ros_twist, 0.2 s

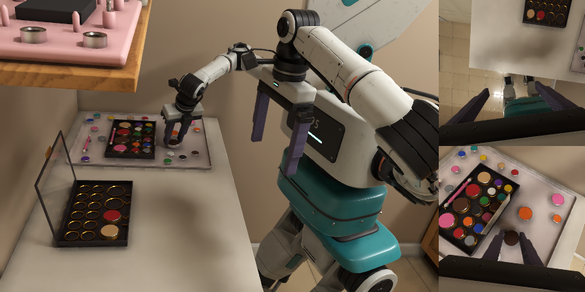R 325 -478 32, 5 -39 -92, -99 -13 0, 42. L 291 64 293, 0 0 -100, 0 -100 0, 128. Base. Camera 713 643 683, -40 -78 -49, -91 40 11

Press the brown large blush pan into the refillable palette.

right_twist: {linear: {x: 0.034, y: 0.076, z: 0.087}, angular: {x: 0.00, y: 0.00, z: 0.18}}
right_gripper: {position: 0.032}
left_twist: {linear: {x: 0.000, y: 0.000, z: 0.000}, angular: {x: 0.00, y: 0.00, z: 0.00}}
left_gripper: {position: 0.128}
cmd_vel: {linear: {x: 0.000, y: 0.000}, angular: {z: 0.00}}
